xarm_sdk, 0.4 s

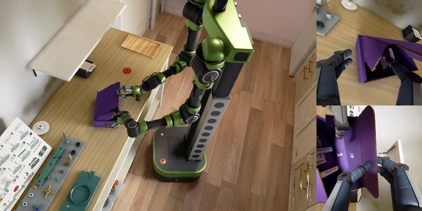R 521 42 1062, 98 18 -4, 4 1 100, 0, tips 0 -2 143, 12 17 146, -12 13 146. L 568 167 973, 73 -37 -57, -24 -93 29, 79, tips 0 49 146, 12 -48 147, -12 -48 147. Base. Camera 420 1127 2434, -9 -59 -80, -100 3 9
right.set_servo_cartesian([520.6, 42.0, 1062.3, 92.3, 0.1, 100.5])
right.set_gripper_position(0)
right.move_thumb(0.0, -1.8, 143.3)
right.move_index(11.5, 16.7, 145.8)
right.move_middle(-11.5, 13.2, 146.0)
left.set_servo_cartesian([568.1, 166.7, 972.8, 153.0, -49.9, 7.1])
left.set_gripper_position(535)
left.move_thumb(0.0, 48.7, 145.6)
left.move_index(11.5, -47.7, 146.9)
left.move_middle(-11.5, -47.7, 146.7)
base.move(0.0, 0.0, 0.0)

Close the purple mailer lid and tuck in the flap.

right.set_servo_cartesian([520.7, 42.0, 1062.7, 92.2, 0.2, 100.5])
right.set_gripper_position(3)
right.move_thumb(0.0, 23.2, 125.8)
right.move_index(11.5, -5.8, 135.7)
right.move_middle(-11.5, -9.5, 134.8)
left.set_servo_cartesian([532.7, 178.5, 999.9, 151.8, -45.2, 5.6])
left.set_gripper_position(539)
left.move_thumb(0.0, 49.2, 145.8)
left.move_index(11.5, -47.3, 146.1)
left.move_middle(-11.5, -48.1, 146.7)
base.move(0.1, 0.1, 0.0)
